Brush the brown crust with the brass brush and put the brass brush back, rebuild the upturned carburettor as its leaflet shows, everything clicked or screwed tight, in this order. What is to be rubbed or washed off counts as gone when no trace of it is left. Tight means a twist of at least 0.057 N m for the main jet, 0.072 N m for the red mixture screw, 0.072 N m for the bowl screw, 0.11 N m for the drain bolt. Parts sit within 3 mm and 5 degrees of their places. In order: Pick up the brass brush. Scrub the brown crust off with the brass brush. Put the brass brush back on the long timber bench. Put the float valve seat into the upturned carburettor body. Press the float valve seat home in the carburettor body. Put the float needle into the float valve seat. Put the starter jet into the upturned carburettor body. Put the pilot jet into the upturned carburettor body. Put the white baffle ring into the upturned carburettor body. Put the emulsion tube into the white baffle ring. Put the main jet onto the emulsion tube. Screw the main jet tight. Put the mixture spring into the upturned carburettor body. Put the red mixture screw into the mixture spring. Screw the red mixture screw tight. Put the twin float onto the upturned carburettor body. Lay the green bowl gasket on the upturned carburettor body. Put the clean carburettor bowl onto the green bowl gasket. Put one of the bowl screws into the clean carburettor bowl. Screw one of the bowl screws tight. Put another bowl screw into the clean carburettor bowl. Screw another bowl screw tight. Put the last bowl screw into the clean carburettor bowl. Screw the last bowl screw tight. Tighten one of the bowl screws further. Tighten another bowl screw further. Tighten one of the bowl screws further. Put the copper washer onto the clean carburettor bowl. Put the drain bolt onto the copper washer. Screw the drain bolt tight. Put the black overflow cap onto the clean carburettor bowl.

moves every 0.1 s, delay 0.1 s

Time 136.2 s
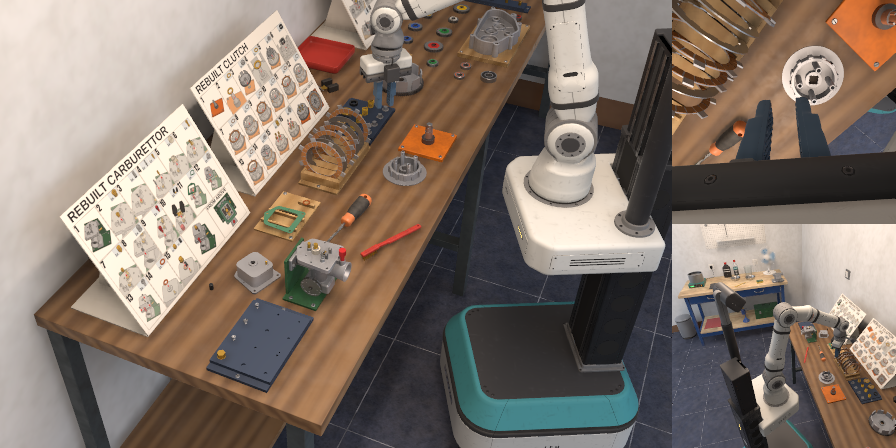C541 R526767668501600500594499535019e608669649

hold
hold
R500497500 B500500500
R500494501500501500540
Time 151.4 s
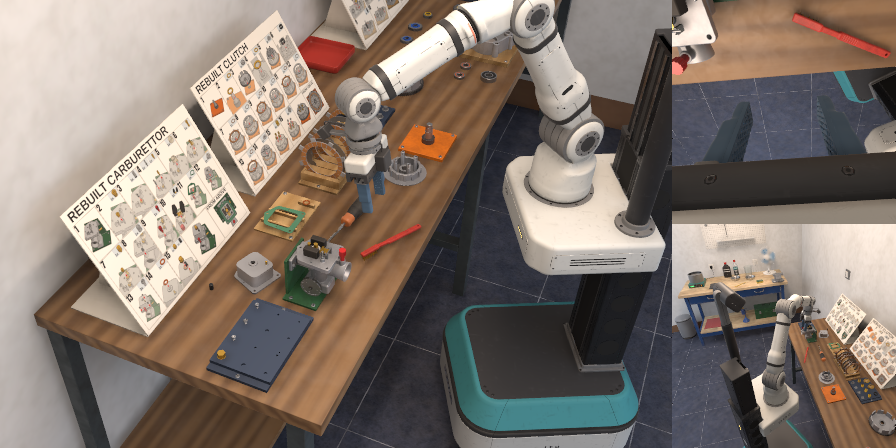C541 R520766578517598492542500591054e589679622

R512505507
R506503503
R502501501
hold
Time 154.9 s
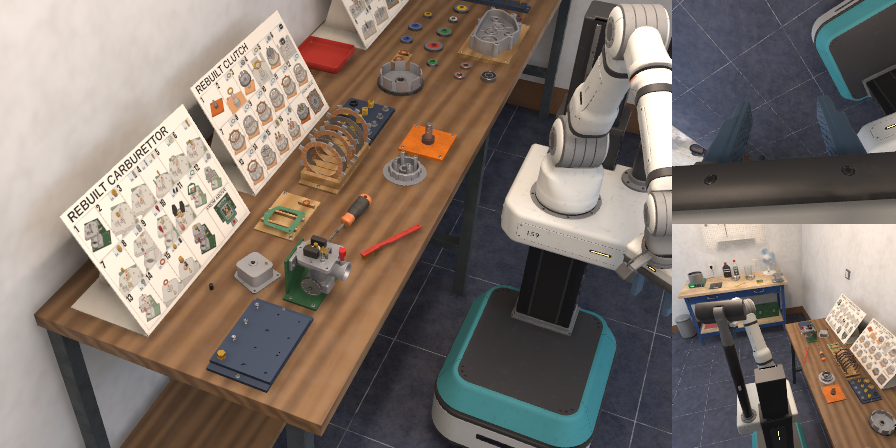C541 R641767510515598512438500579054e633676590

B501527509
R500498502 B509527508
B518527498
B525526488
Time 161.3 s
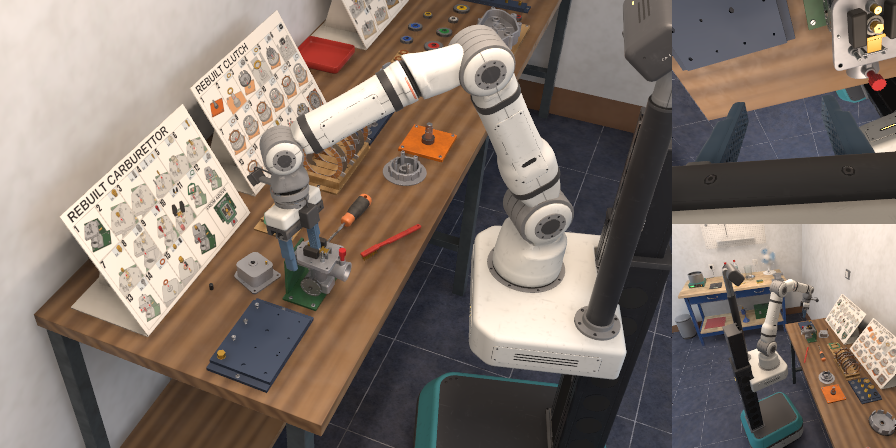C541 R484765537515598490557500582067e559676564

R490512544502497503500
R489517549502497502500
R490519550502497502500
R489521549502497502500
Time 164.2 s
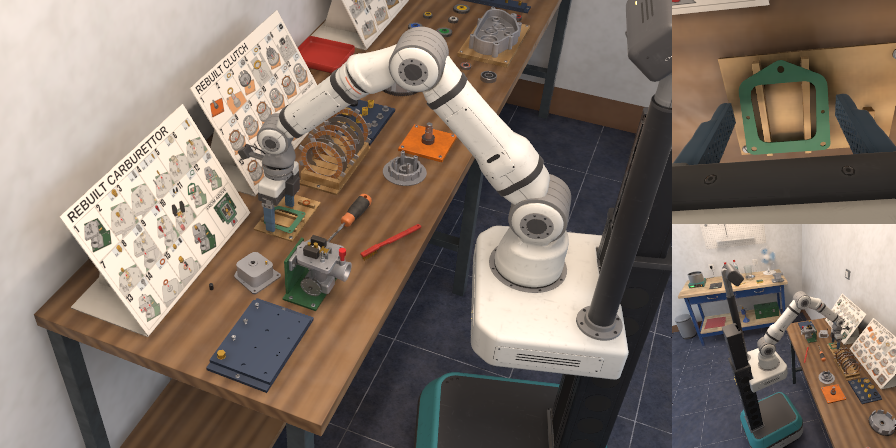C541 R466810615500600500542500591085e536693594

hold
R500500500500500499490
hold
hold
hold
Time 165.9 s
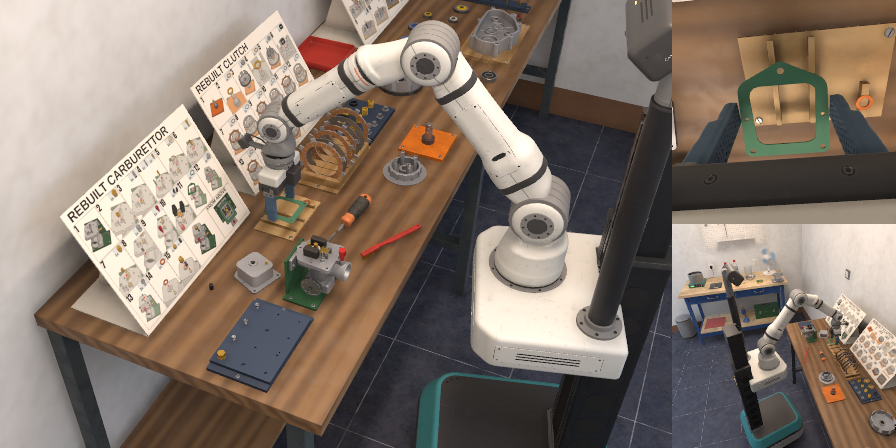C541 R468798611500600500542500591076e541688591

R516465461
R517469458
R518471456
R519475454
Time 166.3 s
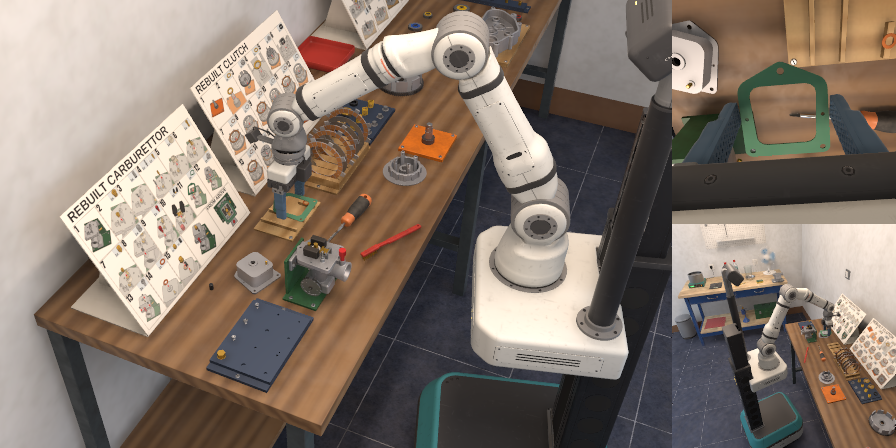C541 R475783594500600501542499591076e553679583

R519478452
R519482451
R519486452499500500500
R517494457
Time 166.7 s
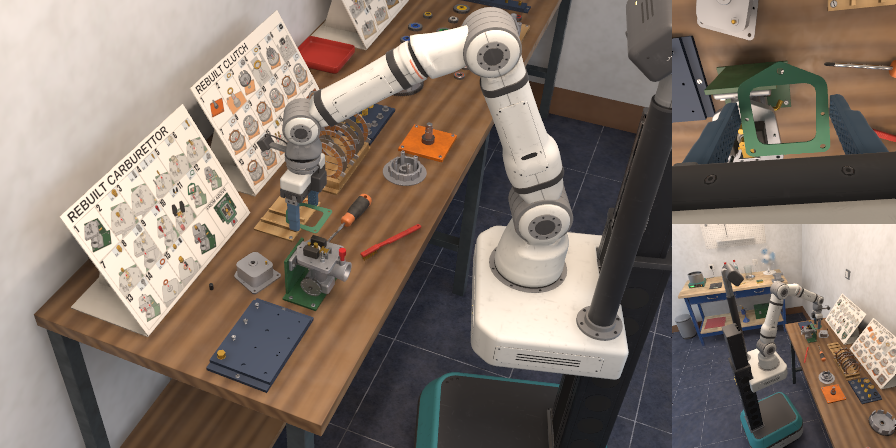C541 R483774574500600501542499591076e564673575

R514502464
R508508477
R504510489
R502507497
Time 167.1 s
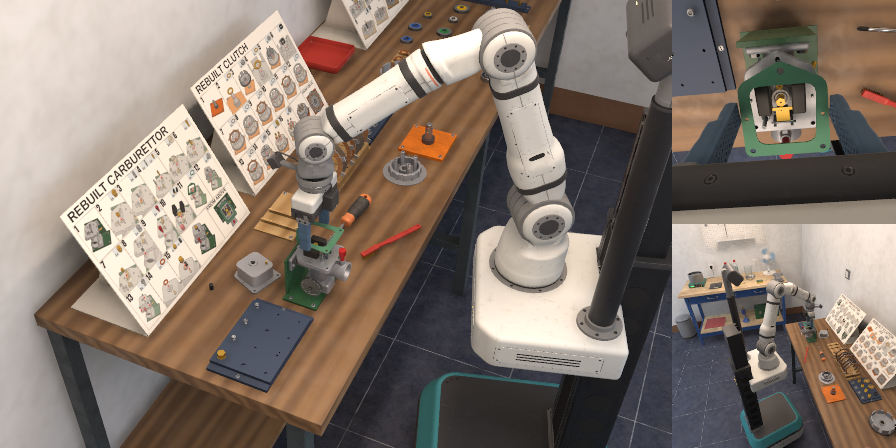C541 R488775561500600500542499591076e569672571

R500503499
hold
hold
hold
hold
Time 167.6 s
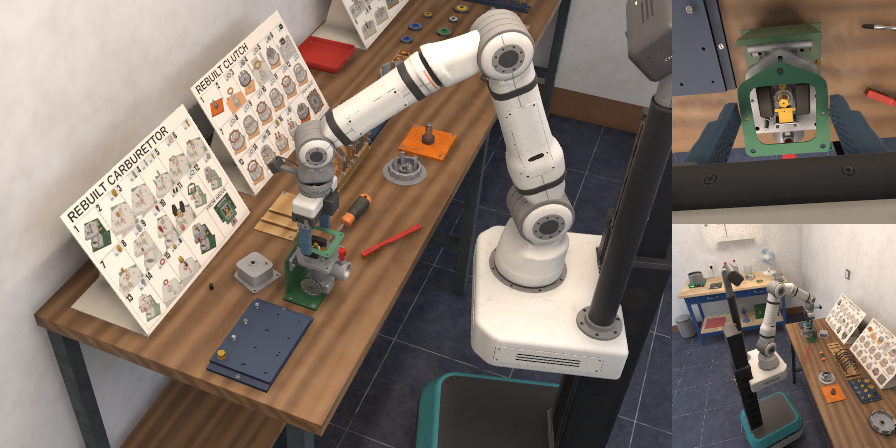C541 R488777561501600500542500591076e568672570

R500501500
R500503500
R500505500501499501500
R500506500
R500506500
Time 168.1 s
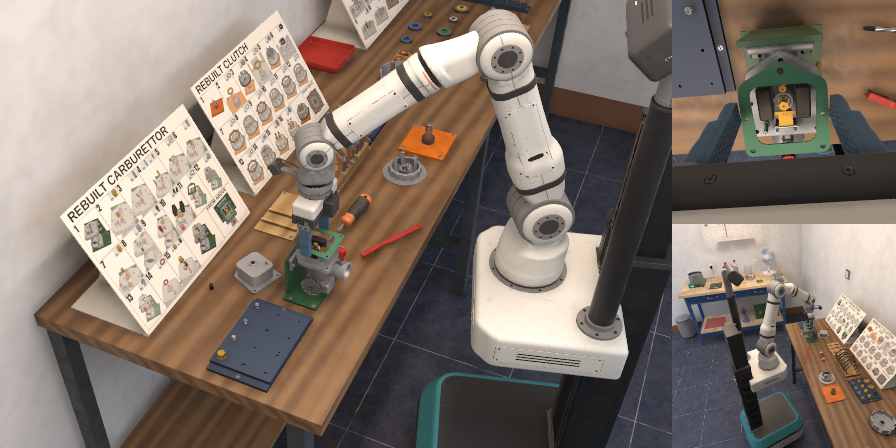C541 R488778561500600501541499591076e568672570

R500506500
R500506500
R500505500
R500505500
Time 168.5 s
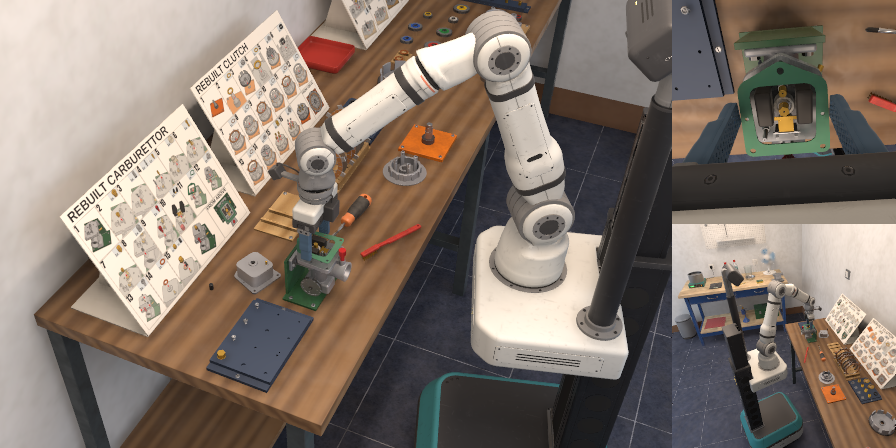C541 R488781561500600501541499591076e567673570

R500506500
R500506500
R500506500
R500505500
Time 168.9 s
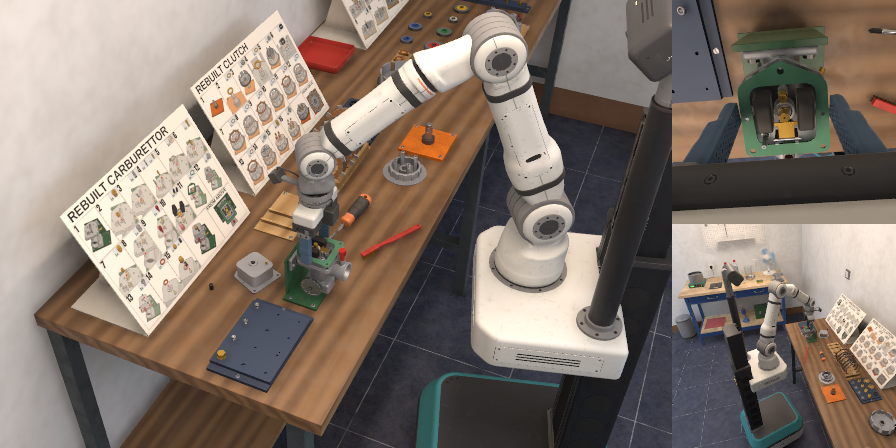C541 R488783561500600501541499591076e565673570

R500505500
R500505500
hold
hold
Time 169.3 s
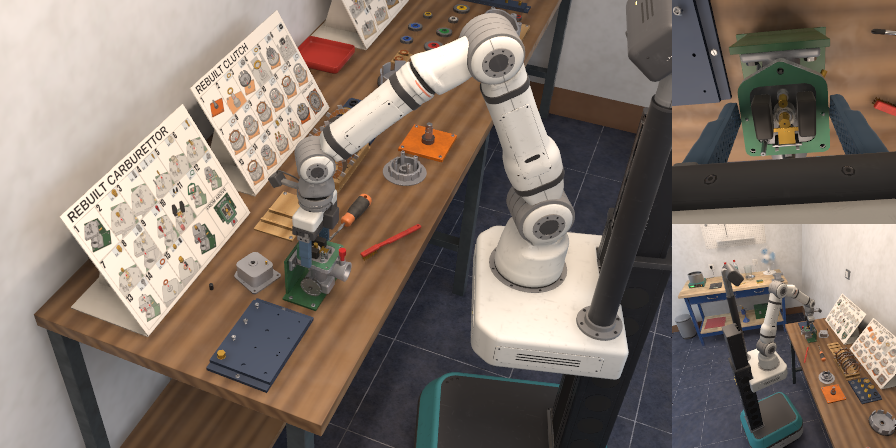C541 R488785561500600501541499591076e564674570

R500500500
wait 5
R500500500500500500508
hold
hold
hold
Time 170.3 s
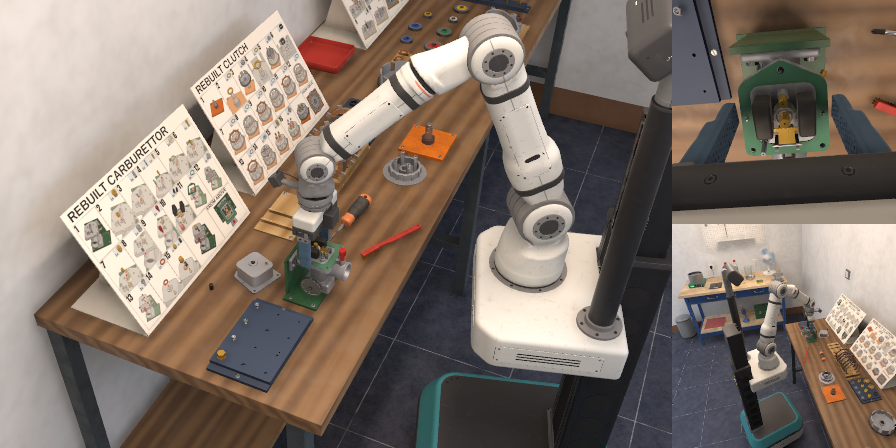C541 R488785561500600501541499591083e564674570

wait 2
R500494500
R500488500500501500496
R494486502500504500500
R486489505500508500500
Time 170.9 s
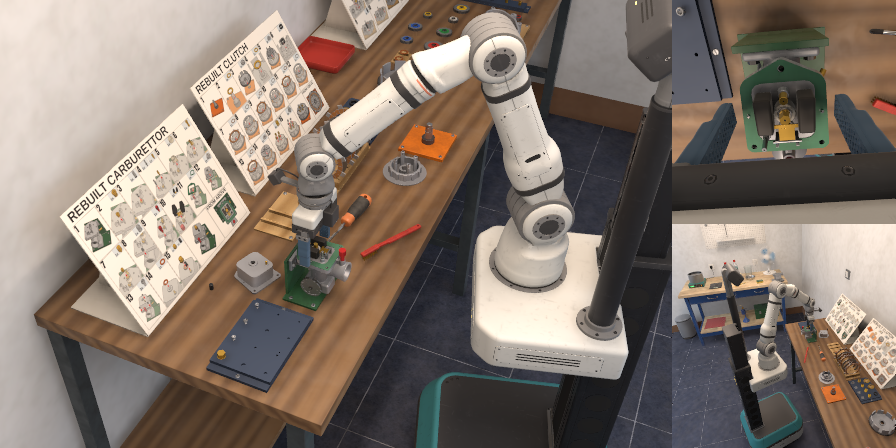C541 R488783561500600501541499591084e565673570

R474498509499510500500
R464506512499510500500
R459514513500509500500
R459518513500509500500
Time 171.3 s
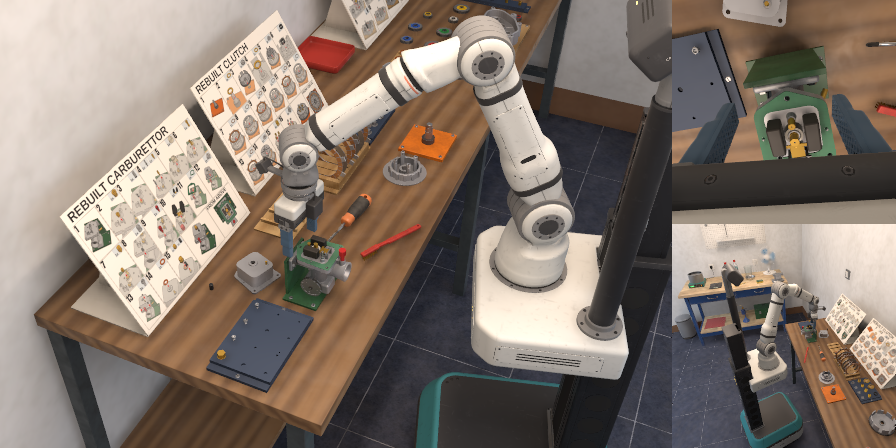C541 R478781564500600500553500585080e558676571

R461522513500508500500
R464524513500508500500
R471525510500508501500
R479522507500508501500
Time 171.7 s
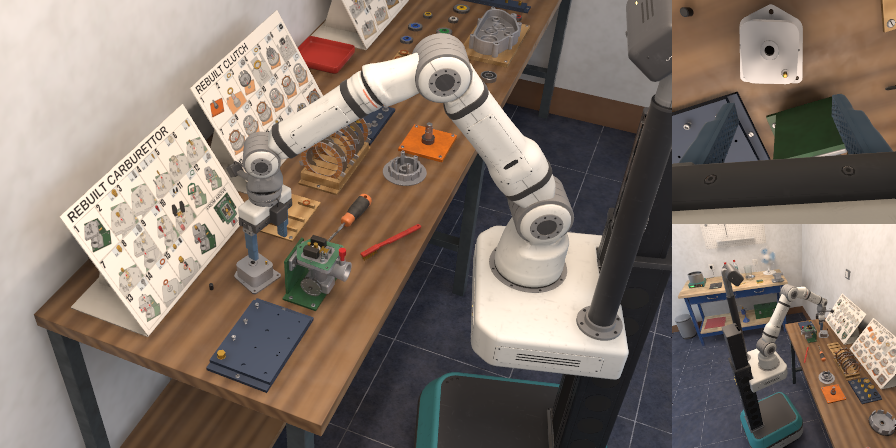C541 R462790569501600500563499578080e542686572

R488517504500506501500
R494512502500504501500
R498507500
R500502500500501500500
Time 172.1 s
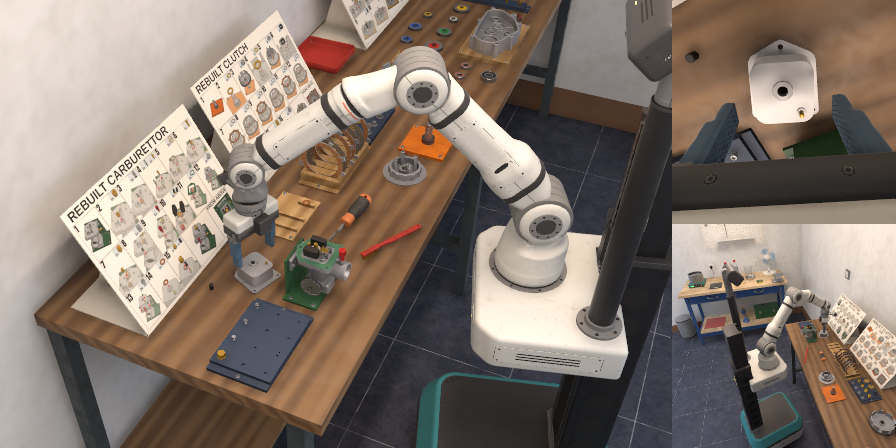C541 R455798571500600500570500572080e535691573

hold
hold
hold
R500508500
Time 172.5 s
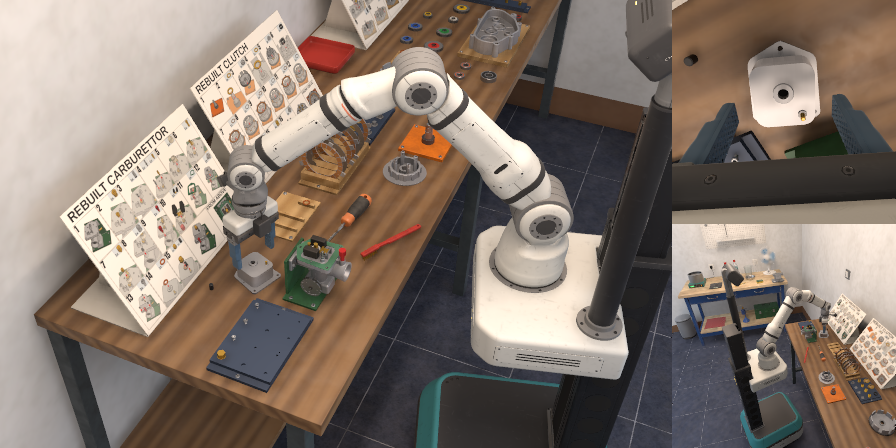C541 R455799571500600500570500571080e535692573

R500516500
R500518500
R501515500
R501512500
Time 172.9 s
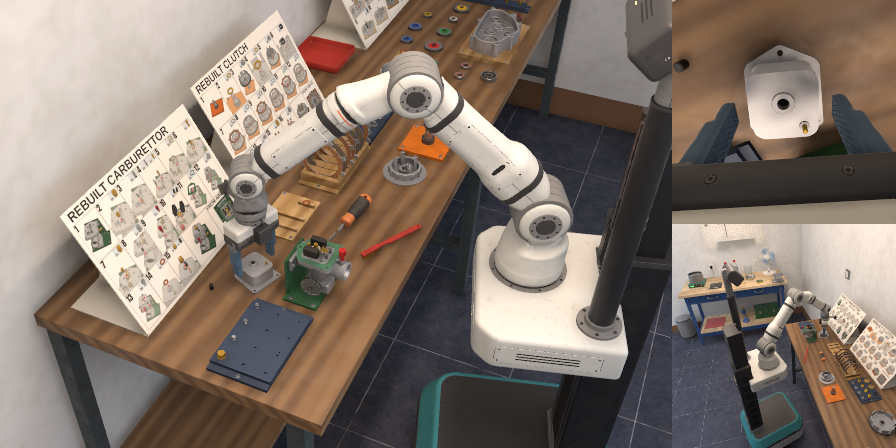C541 R455805571500600500570500571080e533694573

R500512500
hold
R500503500
hold
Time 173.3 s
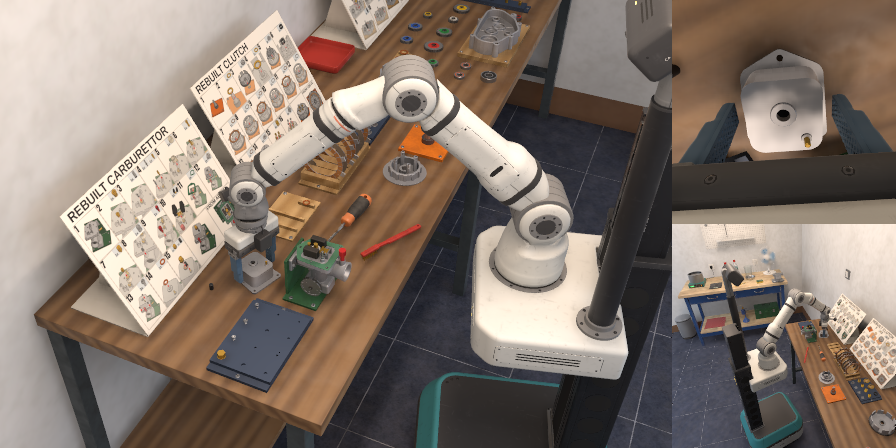C541 R455809571500600500570500571080e531696573

R501500500500500500473
hold
R500499500
hold
hold
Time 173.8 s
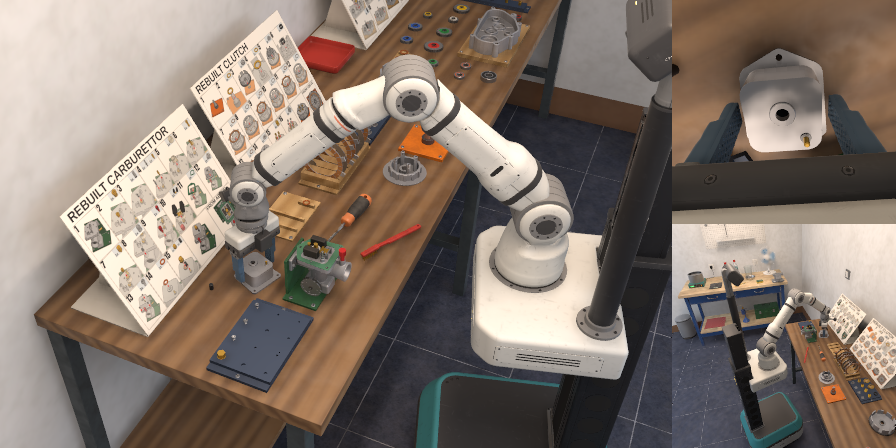C541 R455809571500600500570500571069e531696573

hold
hold
R500500500500500500493
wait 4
R500492500
R501484500
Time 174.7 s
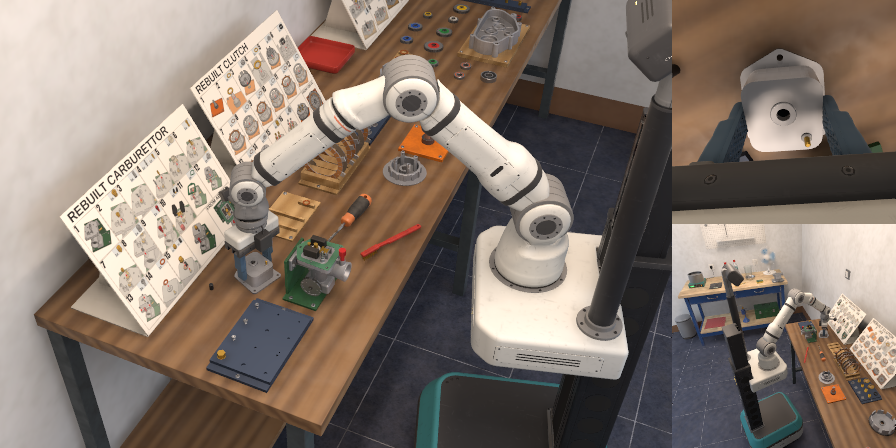C541 R455809571500600500570500571059e531696573

R501477499500499500500
R502475499500498500500
R504466498500497500500
R509458498500495500500
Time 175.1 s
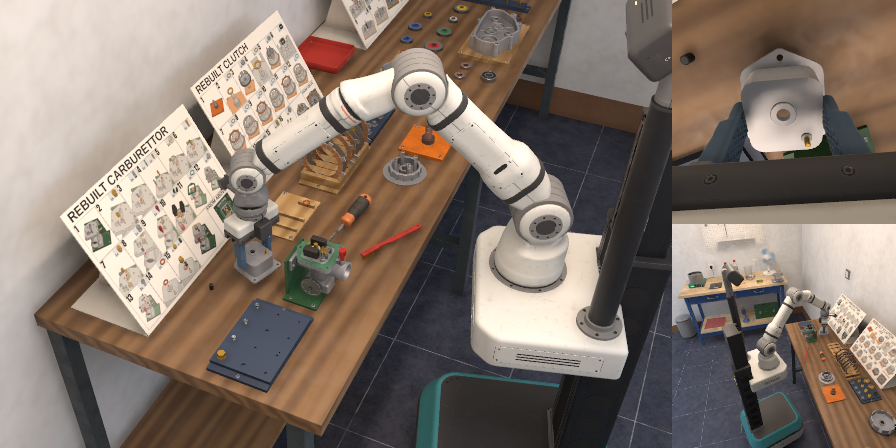C541 R456799571500600500569500573059e534692573

R515453495500494500500
R522455493500494500500
R529460490500493500500
R536465488500492499500
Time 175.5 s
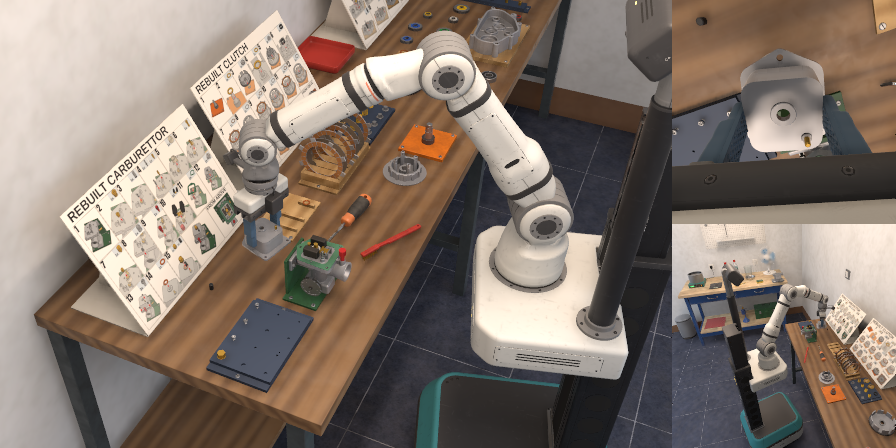C541 R463780569500600500562500578059e546683572

R541473486500492499500
R543481486500491500500
R541490486500491500500
R536497488500491499500
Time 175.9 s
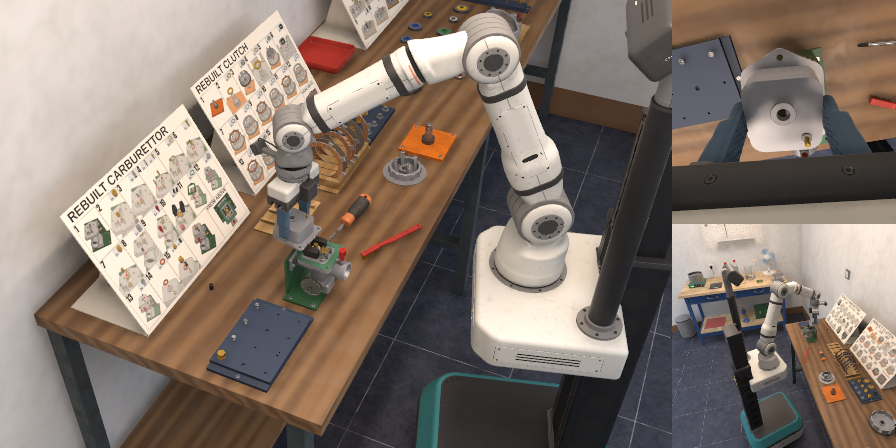C541 R480770563499600500552500586059e563674571

R525504492500491499500
R515506495500493499500
R506504498500496500500
R502502499
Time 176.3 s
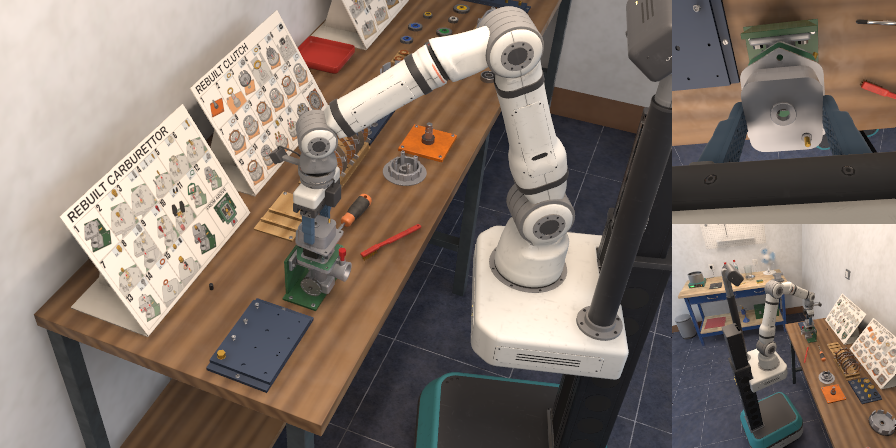C541 R489771560500600500542500591059e572671571

hold
hold
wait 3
R500502500
R500504500
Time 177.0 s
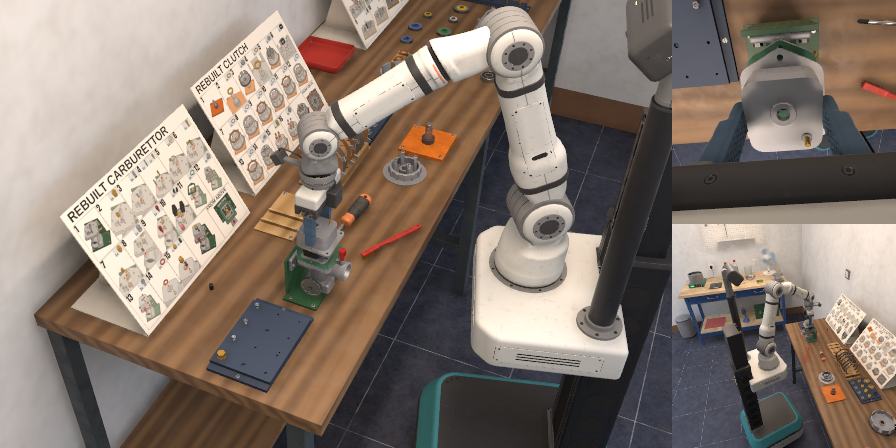C541 R490772560500600500541500591059e572671571

R500506500
R500505500
R500505500
R500505500
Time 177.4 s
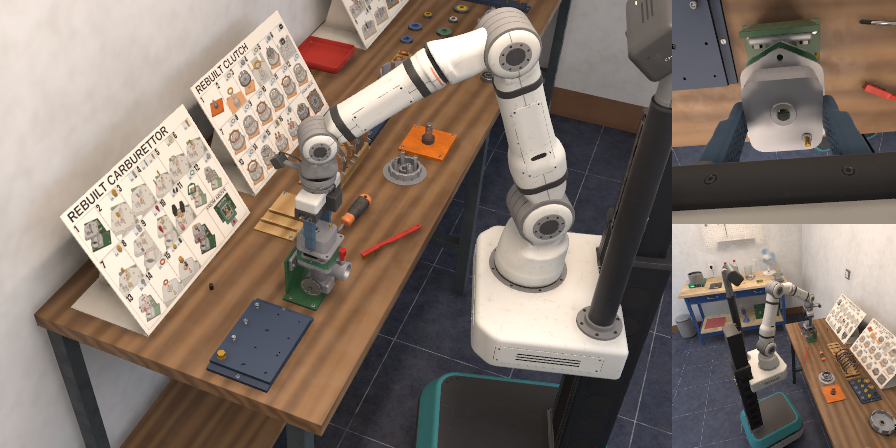C541 R490774560500600500541500591059e571671571

R500506500
R500506500
R500506500
R500505500
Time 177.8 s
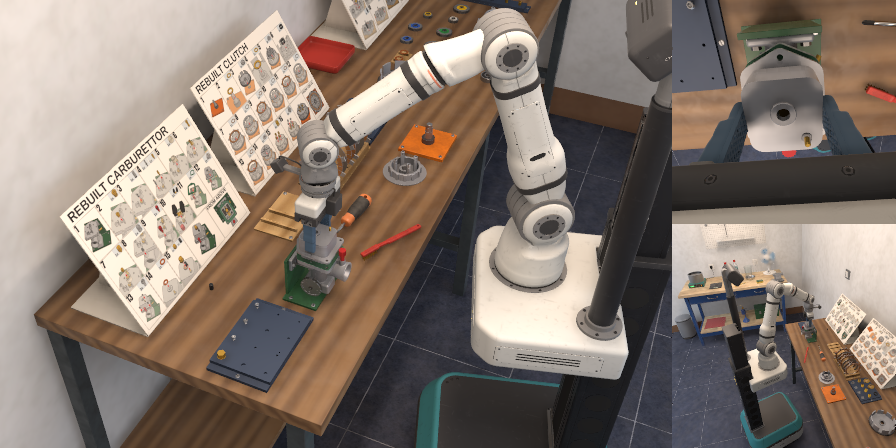C541 R489777560500600500541500591059e570672570

R500505500
R500506500
R500506500
R500505500
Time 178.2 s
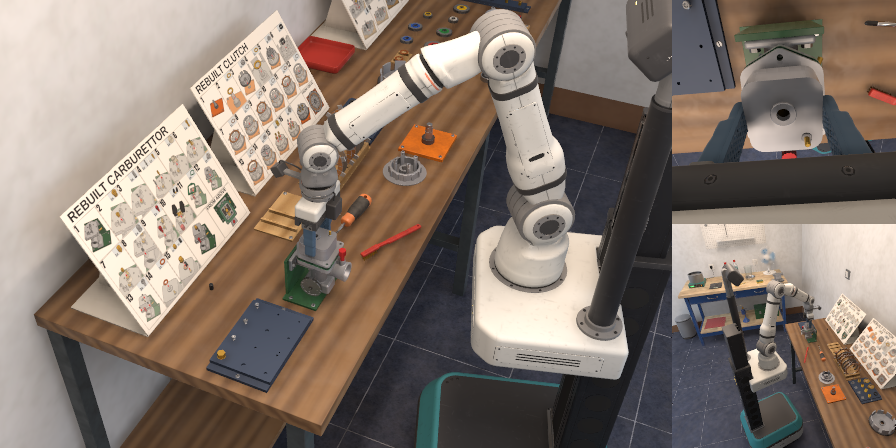C541 R489779560500600500542500591059e569672570

hold
R500499500
R500497500
hold
